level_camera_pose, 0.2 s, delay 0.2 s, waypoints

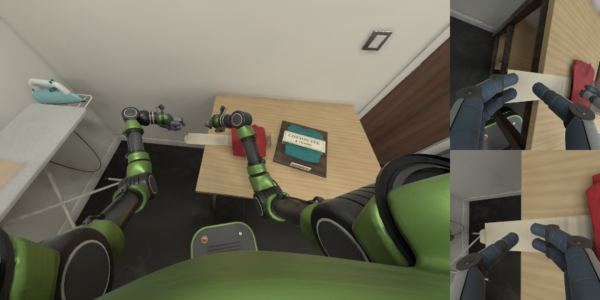R -58 658 543, -27 86 43, 95 31 -2, 16, tips 0 -17 145, 12 16 146, -12 16 146. L -245 665 565, 52 79 33, 84 -55 -2, 20, tips 0 19 146, 12 -17 146, -12 -18 146. Base. Camera 767, 0 85 52, 100 0 0
R485665386473586543595531498016t500500500i500500500m500500500 L439666391552579533584445498020t500500500i500500500m500500500 B500500500

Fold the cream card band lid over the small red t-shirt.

R485665386473586543595531498017i500501500 L439667391552579533584445498020t500501500 B499526484
